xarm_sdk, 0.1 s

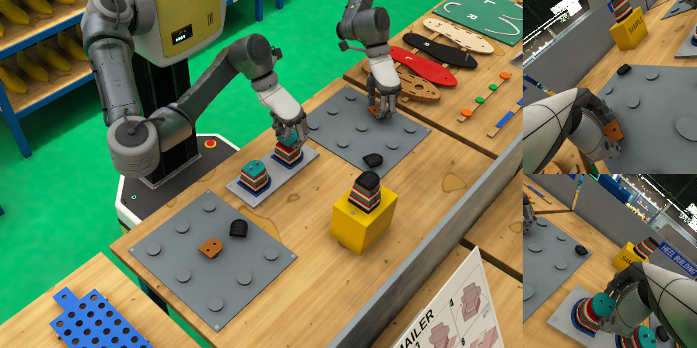R 542 -71 890, 0 0 -100, 100 0 0, 38, tips 14 23 134, 26 77 135, 7 76 135, -11 46 60. L 603 237 823, 0 0 -100, -92 39 0, 36, tips 14 -24 134, 25 -76 136, 7 -77 135, -11 -43 68. Base. Camera 1171 -839 1837, -46 49 -74, 73 68 0
right.set_servo_cartesian([542.3, -71.5, 889.9, -179.9, -0.2, 90.0])
right.set_gripper_position(309)
right.move_thumb(14.0, 22.7, 134.1)
right.move_index(25.9, 76.8, 135.3)
right.move_middle(7.0, 76.3, 135.2)
right.move_ring(-10.6, 46.0, 60.4)
left.set_servo_cartesian([603.1, 236.7, 823.4, 179.8, -0.1, -113.2])
left.set_gripper_position(296)
left.move_thumb(14.3, -24.3, 133.8)
left.move_index(25.4, -76.1, 135.6)
left.move_middle(7.1, -77.1, 135.4)
left.move_ring(-10.8, -43.5, 68.3)
base.move(0.0, 0.0, 0.0)

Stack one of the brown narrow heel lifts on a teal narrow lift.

right.set_servo_cartesian([542.2, -71.8, 888.1, -179.9, -0.2, 90.0])
right.set_gripper_position(185)
right.move_thumb(15.0, 44.7, 129.1)
right.move_index(24.5, 65.9, 132.6)
right.move_middle(6.6, 67.2, 132.2)
right.move_ring(-10.6, 45.2, 61.1)
left.set_servo_cartesian([603.1, 236.7, 822.9, 179.8, -0.1, -113.2])
left.set_gripper_position(172)
left.move_thumb(16.0, -43.6, 129.1)
left.move_index(24.4, -65.1, 132.6)
left.move_middle(6.0, -66.1, 131.4)
left.move_ring(-10.8, -43.5, 65.3)
base.move(0.0, 0.2, 0.0)
